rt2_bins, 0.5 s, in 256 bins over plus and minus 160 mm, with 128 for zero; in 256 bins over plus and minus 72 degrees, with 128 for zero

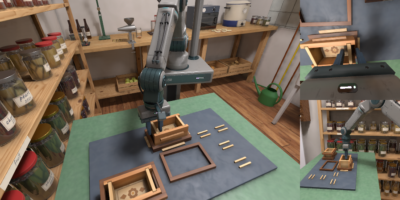R 609 -189 75, -1 0 -100, 30 -95 0, 36. Base. Camera 1031 -204 516, -82 1 -57, 4 100 -5

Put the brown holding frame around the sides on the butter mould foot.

0 130 129 141 128 128 128 172 128 128 128
